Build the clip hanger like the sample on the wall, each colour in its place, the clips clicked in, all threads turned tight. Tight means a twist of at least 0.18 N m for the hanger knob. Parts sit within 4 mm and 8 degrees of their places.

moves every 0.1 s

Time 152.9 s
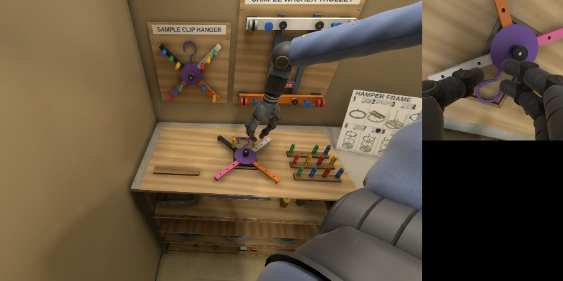C542 R553649421487599494406486468021t500478676i515521678m485521678e638513354 E468541

R559499498503479495500
R559499498503479494500
R556501498503481495500
R551503499503482495500e502493494
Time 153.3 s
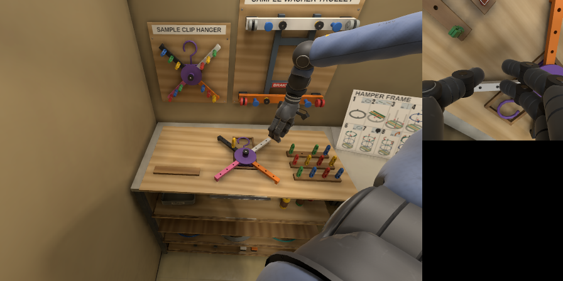C542 R578649421494600495420492441021t500477676i515521678m485521678e647512344 E468541

R543505498503485496500e498493498
R532505498502489497500e498499502
R520505498502493498500
R510505499501496498500
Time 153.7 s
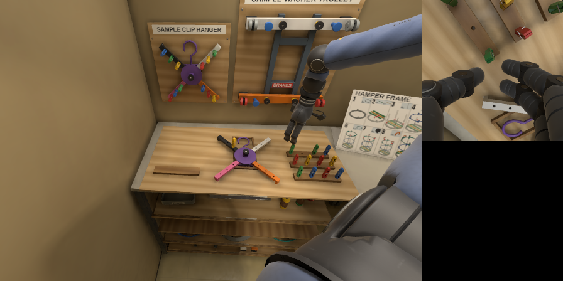C542 R595652421498600498434497425021t500477676i515521678m485521678e648507340 E468541

R504504498
hold
R499499498
hold
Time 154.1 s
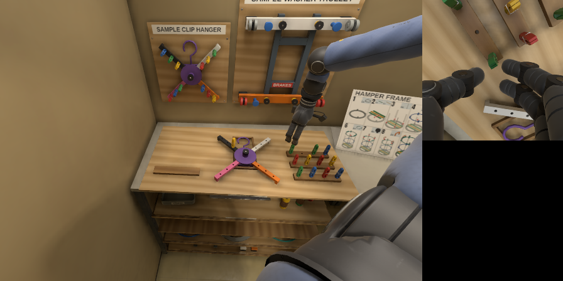C542 R596653421500600498435498424021t500477676i515521678m485521678e648507340 E468541

hold
hold
R499499498
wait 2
R499504498500501500500
R499511498
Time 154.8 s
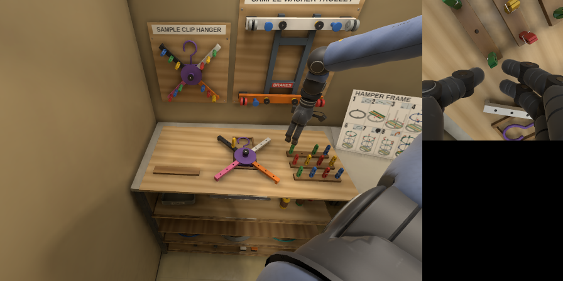C542 R596653421500600498434498425021t500477676i515521678m485521678e648508341 E468541

R500519498500501500500
R500524498501501500500t500503500i500496500m500496500
R500521498t500504500m500495500
R499513498t500504500i500496500m500495500
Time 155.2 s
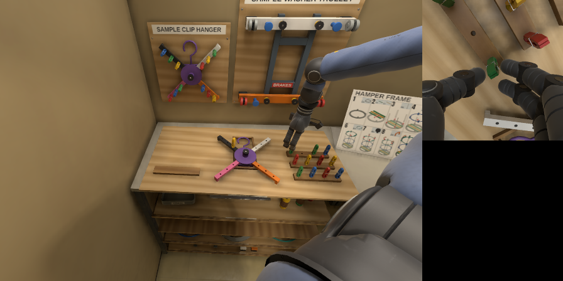C542 R596663421500600498433498426016t500480676i515519678m485518678e648514343 E468541

R500505498t500504500i500496500m500495500
Rt500504500i500496500m500495500
Rt500504500i500496500m500495500
R499498498t500504500i500495500m500495500
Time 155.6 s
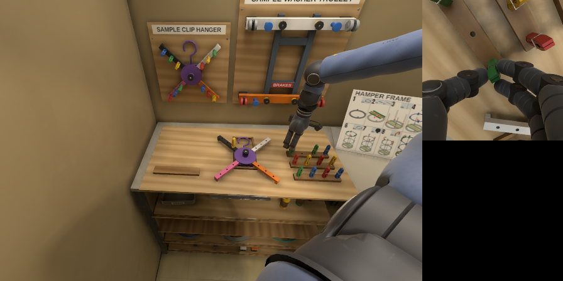C542 R596664421500600498433499426006t500484676i515515678m485512678e649516343 E468541

R499495498t500501500i500499500m500495500
R499489498t500505498i500496498m500496498
R499480498t500518491i500486493m500488493
R498473498t500528484i500477489m500480489
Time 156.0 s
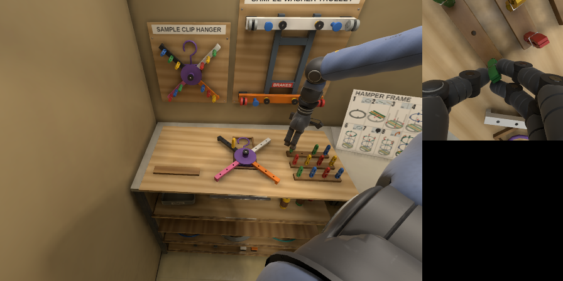C542 R596660421500600499433499426000t500488675i515514678m485505676e649513342 E468541

R492469500499502500500t500528483i500474487m500481489
R485469501499505500500t500526485i500472486m500485492
R475473504499508500500t500525486e486502518
R467480505498510501500e482508525
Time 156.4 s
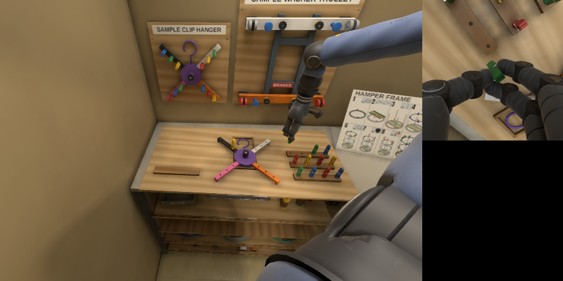C542 R590647422499600498428498430000t500491674i515514678m485500673e646507342 E468541

R462489506497512501500e482517530
R462495506497512501500e477514533
R460498506498513502500e466497534
R455499507498514502500
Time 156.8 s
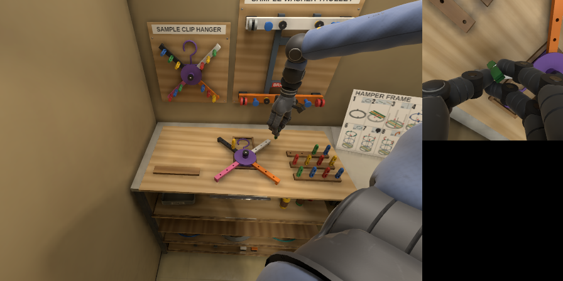C542 R575645425498600495418495443000t500491674i515514678m485500673e638508351 E468541

R450498507498515502500
R447499508498517503500
R444499510498518503500
R443500510498518503500
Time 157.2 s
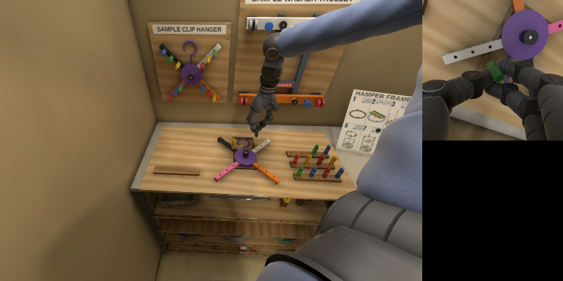C542 R554644430494600492407492464000t500491674i515514678m485500673e624505363 E468541

R443501509498518504500i500471486
R450504508499516504500
R458507507499514503500
R468510505500511503500
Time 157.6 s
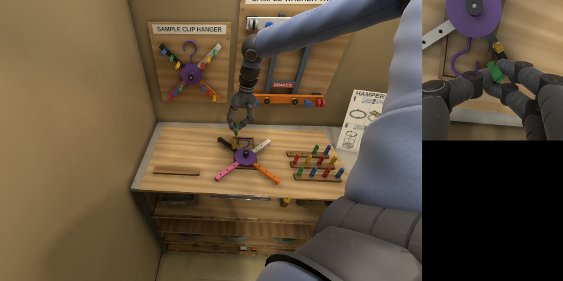C542 R532646434489599492401488489000t500491674i515514678m485499673e611506372 E468541

R478511503500507502500
R488510501500504502500
R495509499
R498505499t500524487i500470485
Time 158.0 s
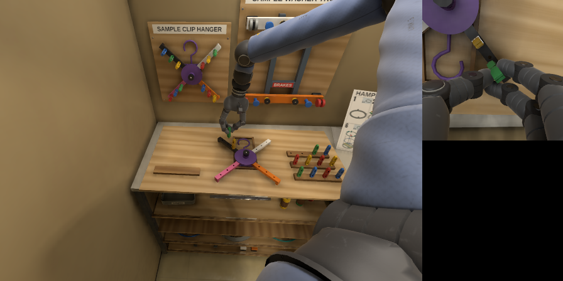C542 R523651436486599492401486499000t500491674i515514678m485499673e607508376 E468541

hold
hold
R500499498
hold
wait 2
